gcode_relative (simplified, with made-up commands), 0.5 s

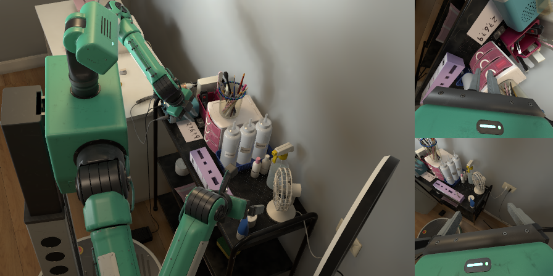R 419 -317 462, 60 43 -67, 73 -63 25, 110. L 433 312 168, 54 6 -84, 62 64 45, 16. Base. Camera 91 -1035 1527, 20 66 -73, 97 -21 8

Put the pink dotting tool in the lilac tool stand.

T1 G91 G1 X-0.1 Y0.4 Z0.1
T2 G91 G1 X33.9 Y97.8 Z3.3 A7.7 B15.5 C-16.2 S16.2
